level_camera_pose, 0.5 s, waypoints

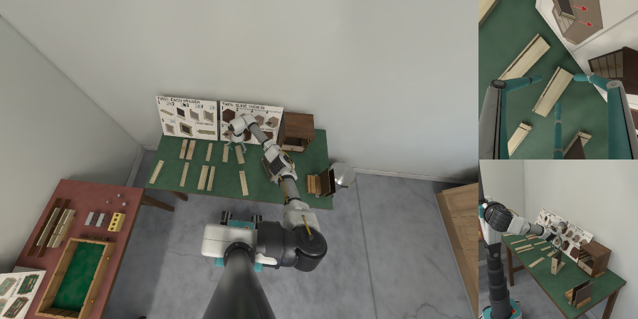R -4 1140 586, 1 100 0, 97 -1 23, 76, tips 0 -45 200, 38 22 200, -38 22 199. Base. Camera 1180, 0 92 40, 100 0 0
R499785396501600500597499523076t500500500i500500500m500500500 B500500500

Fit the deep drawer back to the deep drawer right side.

R502785396500600500597500523077m499500500 B500496500
